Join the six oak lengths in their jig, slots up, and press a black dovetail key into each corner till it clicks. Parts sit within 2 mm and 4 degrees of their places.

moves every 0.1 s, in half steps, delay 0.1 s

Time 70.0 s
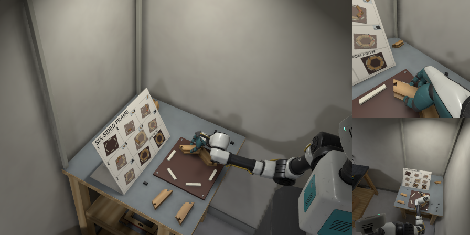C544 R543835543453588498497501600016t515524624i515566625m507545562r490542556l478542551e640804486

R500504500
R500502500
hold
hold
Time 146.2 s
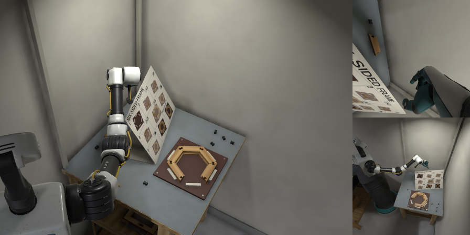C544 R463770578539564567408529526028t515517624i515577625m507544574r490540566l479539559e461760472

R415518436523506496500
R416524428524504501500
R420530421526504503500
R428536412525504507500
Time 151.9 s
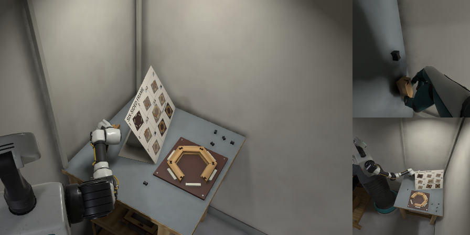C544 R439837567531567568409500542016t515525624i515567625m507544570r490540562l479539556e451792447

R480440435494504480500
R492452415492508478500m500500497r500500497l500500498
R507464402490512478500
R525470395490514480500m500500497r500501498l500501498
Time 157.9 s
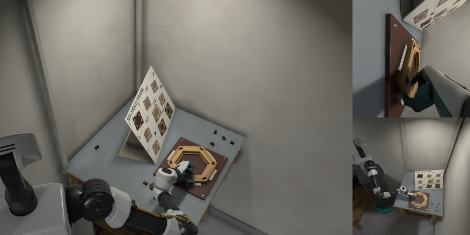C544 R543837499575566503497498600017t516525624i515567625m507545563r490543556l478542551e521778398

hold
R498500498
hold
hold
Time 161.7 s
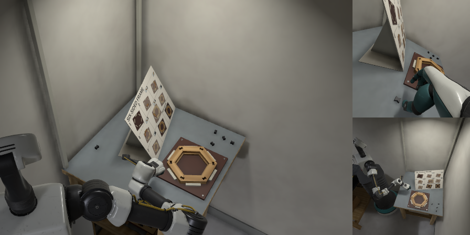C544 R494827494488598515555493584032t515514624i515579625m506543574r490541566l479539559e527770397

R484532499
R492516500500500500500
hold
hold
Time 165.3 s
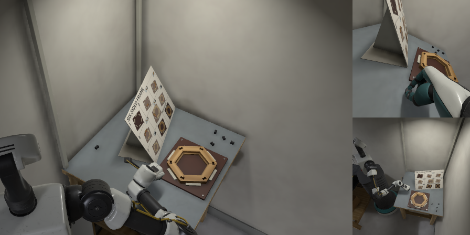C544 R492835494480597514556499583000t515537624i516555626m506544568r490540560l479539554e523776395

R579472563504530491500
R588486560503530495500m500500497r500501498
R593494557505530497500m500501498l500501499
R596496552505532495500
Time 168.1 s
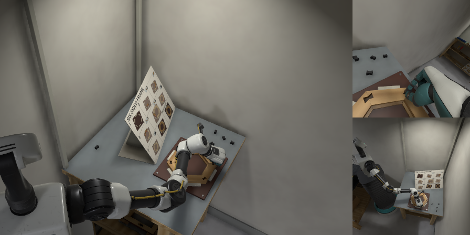C544 R569830521500597524600500502000t515536624i516555626m506544566r490542559l479541553e512776433

R495506495503512484500
R493510496503512486500
R494506499
R496504499
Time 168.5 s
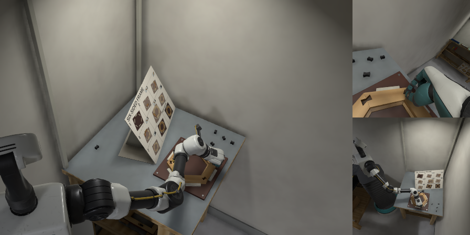C544 R569832520508596525600493496000t515536624i516555626m506544566r490542559l479541553e509779433

R498504498
R499502496
R498500498
hold
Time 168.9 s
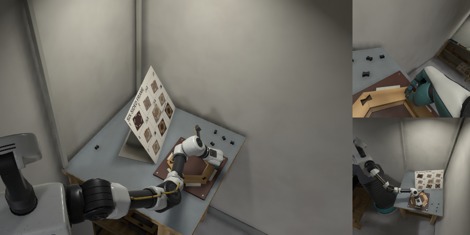C544 R569833521509596525600492495000t515536624i516555626m506544566r490542559l479541553e508779434

hold
hold
Rt501503499i501497499
Rt500499500i500499500
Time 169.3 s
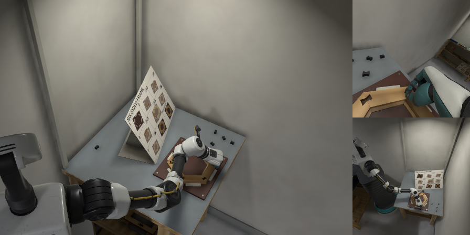C544 R569833521509596525600492495000t515536624i516555626m506544566r490542559l479541553e508779434

Rt500498500i500502500
Rt500496500i499504500
Rt500490500i499512499m500500502r500500502l500500502
Rt500484500i499515499r500500503
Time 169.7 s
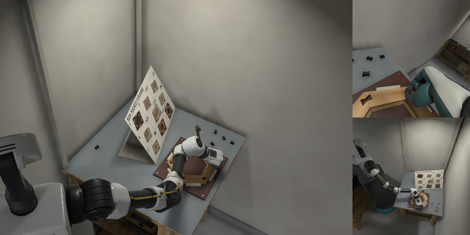C544 R569833521509596525600492495001t515535624i516557626m506544566r490542559l479541553e508779434

Rt500484500i499510500m500500502r500500504
Rt500487499m500500502l500500502
Rt500501500m500500502r500500502
Rt500505500m500500502r500500502l500500502
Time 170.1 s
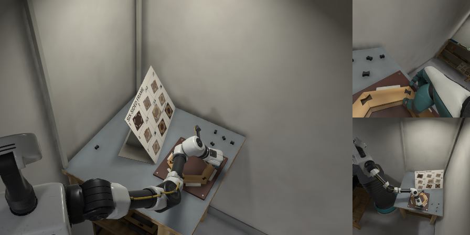C544 R569833521509596525600492495022t515519624i515570626m506544568r490541562l478540555e508779434

R496490497t500506501m500500502l500500502
R492480498m500500502r500500502
R486474499m500500502r500499501
R478476500m500500502r500499501
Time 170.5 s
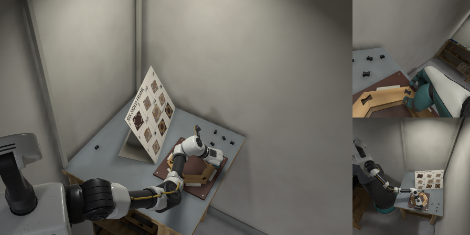C544 R569833521509596525600492495019t515523624i515571626m506543570r490541564l478540558e508779434

R472484498m500500502r500499501l501499501
R472490498m500500502
R478500498
R486508499
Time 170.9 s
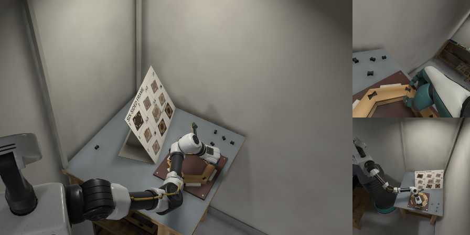C544 R564829521509596525600492495019t515523625i515571626m506543573r490540566l478540559e509779432

R494514499
R498516500
R498516498
R496516497
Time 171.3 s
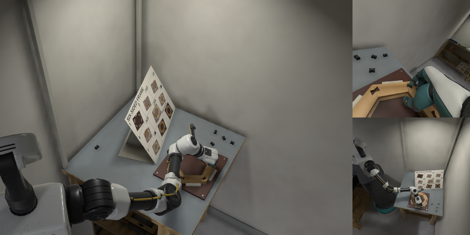C544 R563832521509596525600492495019t515523625i515571626m506543574r490540566l479539559e508781432

R496510497
hold
hold
R494484499i500499499
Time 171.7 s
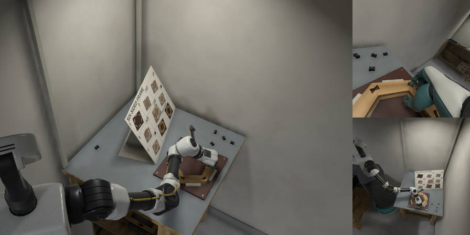C544 R563834521509596525600492496019t515523625i515571626m506543574r490540566l479539559e506782433

R484464497500500500500
R462450495501496496500
R435454489500492492500
R408468482500488492500
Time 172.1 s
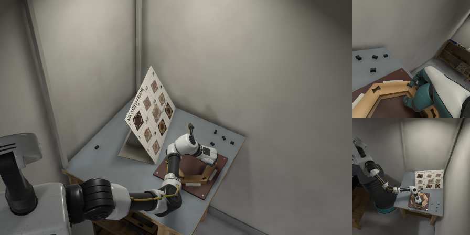C544 R561831521509596525600491496018t515523625i515570625m506543574r490540566l479539559e509781430

R393480475502488492500
R386494469503486495500
R384500467502486498500
R385504465504484501500
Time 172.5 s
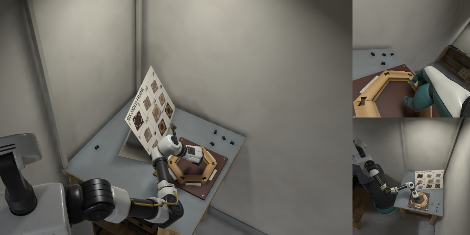C544 R542825517513595527599485504018t515523625i515570625m506543574r490540566l479539559e510785421

R387502465504482503500
R385504463503480505500
R386502467500478508500
R384502469502476511500
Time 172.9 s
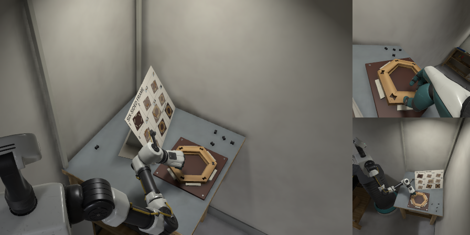C544 R520826511509595531598486515018t515523625i515570625m506543574r490540566l479539559e505792412

R384500477502474511500
R383500483502470513500
R383500491504466513500
R388498498506464513500
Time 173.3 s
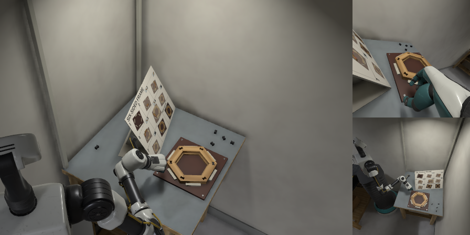C544 R497827506497595532595492531018t515523625i515570625m506543574r490540566l479539559e494800405

R391500505507462514500
R397500514510462512500
R404502520512462511500
R409502525514464511500
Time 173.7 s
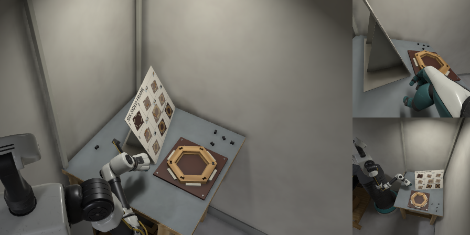C544 R476827507481592534585498553018t515523625i515570625m506543574r490540566l479539559e481806401

R411502529514464511500
R409500535516464511500
R406498540516464511500
R405492548512464511500
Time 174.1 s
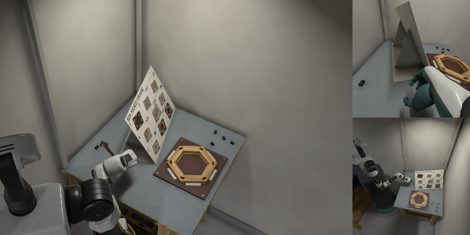C544 R458828512467587536570497572018t515523625i515570625m506543574r490540566l479539559e470809401

R403482558509466508500
R406472565505470505500
R413468570503476505500
R427474579500486508500
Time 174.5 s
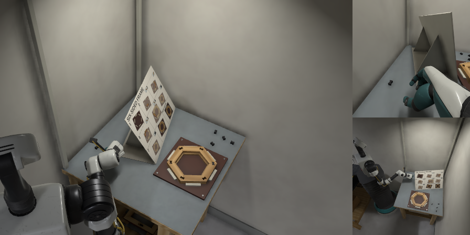C544 R440825523454583532552495585018t515523625i515570625m506543574r490540566l479539559e459809409

R444488587500494512500
R464524578498500512500
R477554563498502508500
R489568535499504504500
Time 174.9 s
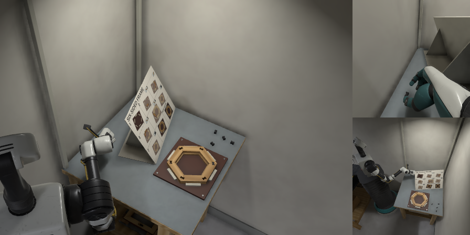C544 R428824539447580529547499589018t515523625i515570625m506543574r490540566l479539559e451805425

R495556513
R500534498
hold
R501500496500500500500
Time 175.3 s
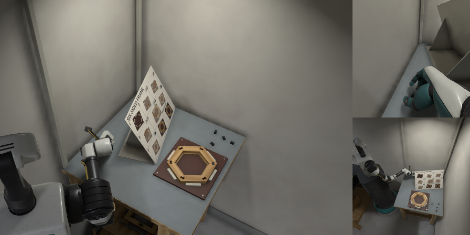C544 R426835544446579529548500588018t515523625i515570625m506543574r490540566l479539559e449804428

hold
hold
hold
hold
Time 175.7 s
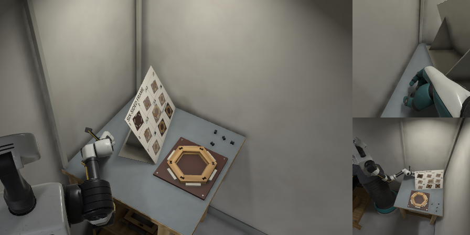C544 R426835544446579529548500588018t515523625i515570625m506543574r490540566l479539559e449804428

R499508496500498500500
R497520493500496500500
R497524493500496500500
R498516498
R500512500
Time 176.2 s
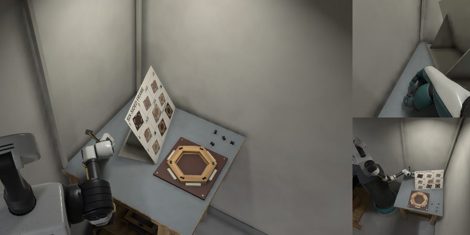C544 R426839543445579528546500589018t515523625i515570625m506543574r490540566l479539559e450804427

R498510500
R498504498
hold
hold
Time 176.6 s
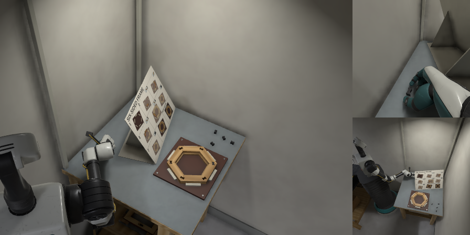C544 R426841543445579528546500589018t515523625i515570625m506543574r490540566l479539559e450804428

Rt500506500i500497501
hold
Rt500506499i500496500
Rt499506500i500494500
Ri500494500
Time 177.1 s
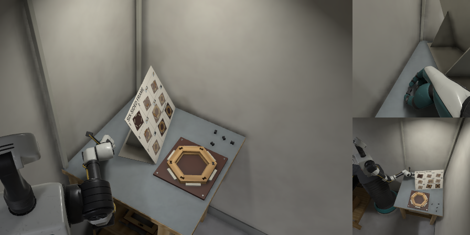C544 R426841543445579528546500589011t515529625i515567626m506543574r490540566l479539559e450804427

Rt500504500i501495500
Rt500503500i500495500
Rt501505498i501495498r500500499
Rt501509497i501491497m500500498r500500497l500500498
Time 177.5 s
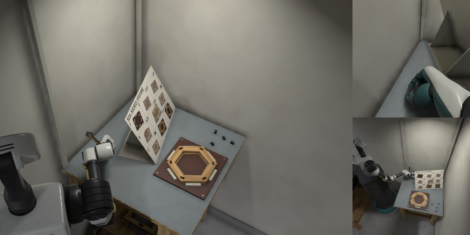C544 R426841543445579528546500589006t515532625i516563626m506543574r490540566l479539559e450804427

Rt501513496i502488496m500500497
R498494498m500500497r500500497l501500497
R500472498m500500497r500500497
R503448495502500498500m500500497l501501498
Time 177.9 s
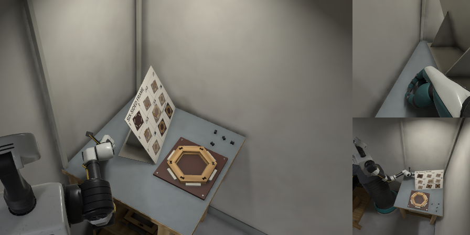C544 R426841543445579528546500589004t515533624i516561626m507543571r490540563l479539557e450804427

R520424482507506497500m500500497r500500497l500501498
R538422463511512496500
R557442440513518494500m500500497r500501497l500500498
R569470422516522493500
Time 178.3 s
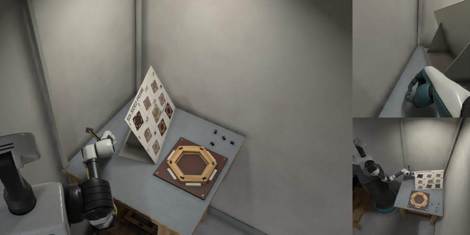C544 R430829541448578533549496587004t515533624i516561626m507544568r490540560l479540554e452805423

R574494407514526493500t502512496m500500497r500501497l500501498
R572504404512526492500
R573504409507524493500m500501498r500501498l500501498
R576502415505522493500
